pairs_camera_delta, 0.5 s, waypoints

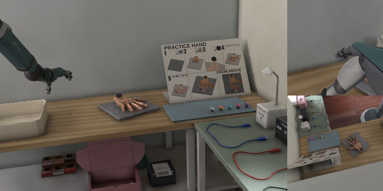R -399 -52 1608, -9 57 81, 64 -59 49, 96, tips 15 -12 123, 21 105 124, 4 106 125. Base. Camera 591, -6 -94 -32

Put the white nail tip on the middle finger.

position x=+3 y=+1 z=+0 rotation rx=+0.0 ry=+0.1 rz=+0.1 grip=-1 thumb thumb_x=+0 thumb_y=+0 thumb_z=+0 index index_x=+0 index_y=+1 index_z=+0 middle middle_x=+0 middle_y=+0 middle_z=+0 | base forward=+116 left=-11 turn_left=-11.5
